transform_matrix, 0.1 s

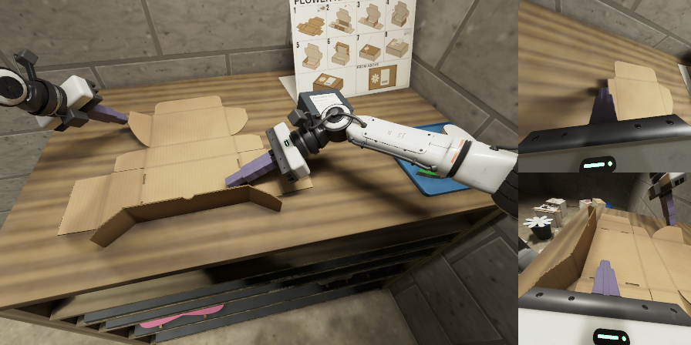R 478 40 839, -16 86 -48, 98 19 2, 0. L 684 341 872, 63 -26 -73, 21 -85 48, 0. Base. Head -3 50. Camera 144 -4 1264, 64 -3 -76, -5 -100 0
right matrix: -0.106 0.982 -0.156 0.478 0.474 0.188 0.860 0.040 0.874 0.017 -0.485 0.839; gripper: 0.000
left matrix: 0.749 0.206 0.629 0.684 0.453 -0.853 -0.260 0.341 0.483 0.480 -0.732 0.872; gripper: 0.000
base: 0.000 0.000 0.000
head: -0.053 0.873

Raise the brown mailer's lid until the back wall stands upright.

right matrix: -0.101 0.981 -0.165 0.475 0.522 0.193 0.831 0.035 0.847 -0.002 -0.532 0.812
left matrix: 0.756 0.189 0.627 0.689 0.474 -0.819 -0.324 0.313 0.452 0.542 -0.708 0.876
head: -0.051 0.872
